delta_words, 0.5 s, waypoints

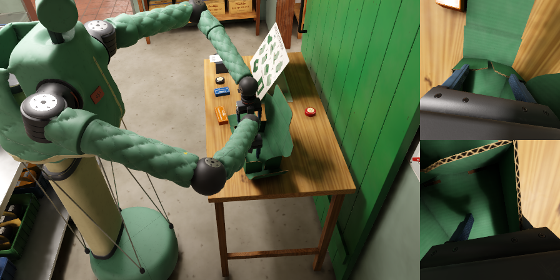R 93 1247 1132, -3 100 0, -99 -3 -16, 76. L 108 1168 1297, 2 100 0, 99 -2 15, 89. Base. Camera 1263, -5 70 71, 100 7 0

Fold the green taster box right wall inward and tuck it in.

R left 1 down 10 near 1 tipleft 2 close 1 L left 9 down 13 near 4 tipleft 1 open 1 B500500500
